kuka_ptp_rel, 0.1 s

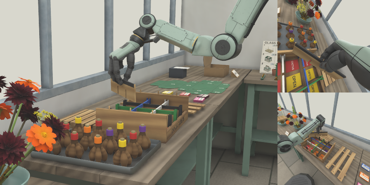R joints 38 18 91 30 -85 -49, 589 -257 204, 2 1 -100, 97 26 2, 2, tips 20 45 148, 31 66 150, 9 66 150, -13 52 68. Torso joints 814. Base. Camera 776 1284 467, -16 -97 -20, -99 16 1

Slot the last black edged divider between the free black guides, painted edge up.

PTP_REL {A1 0.28, A2 0.13, A3 -0.39, A4 1.61, A5 -2.08, A6 -3.50}
GRIP(0.0)
